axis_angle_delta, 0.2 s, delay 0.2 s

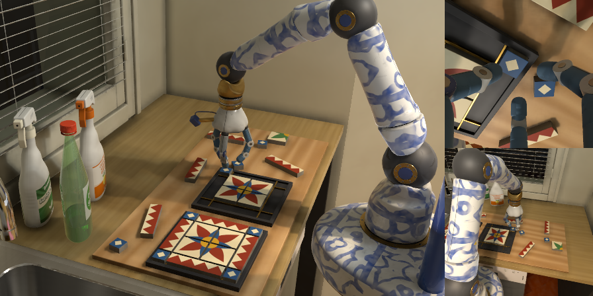R 504 24 62, -1 -2 -100, 25 -97 1, 40, tips 0 -27 146, 25 15 146, -24 14 146. Base. Camera -154 1077 725, 48 -75 -45, -83 -56 4

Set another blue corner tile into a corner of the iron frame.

position: 0.6 -10.1 0.7; rotation: 0.07 -0.05 1.00 6.5; gripper: 3.9; thumb: 0.0 0.0 0.0; index: -0.1 0.0 0.0; middle: -0.1 0.0 0.0
base: 0.0 0.0 0.0
